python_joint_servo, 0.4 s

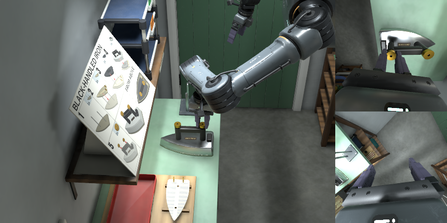R joints -1 100 -48 142 -31 -37 -33, 245 -370 1021, 27 0 -96, -47 -87 -13, 94. L joints 65 32 -99 101 -72 -25 55, 383 134 932, 0 0 -100, 98 -21 0, 25. Torso joints 672. Base. Camera 325 1468 2178, 11 -74 -66, -99 -9 -6
right.servo_j([-0.009, 1.753, -0.844, 2.477, -0.547, -0.640, -0.583])
right.gripper.move(0.094)
left.servo_j([1.140, 0.552, -1.720, 1.766, -1.262, -0.433, 0.962])
left.gripper.move(0.025)
torso.move(0.672)
base.move(0.000, 0.000, 0.000)

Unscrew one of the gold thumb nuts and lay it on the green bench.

right.servo_j([-0.007, 1.758, -0.843, 2.480, -0.548, -0.638, -0.579])
left.servo_j([1.143, 0.554, -1.719, 1.770, -1.262, -0.426, 1.931])
left.gripper.move(0.000)
torso.move(0.671)
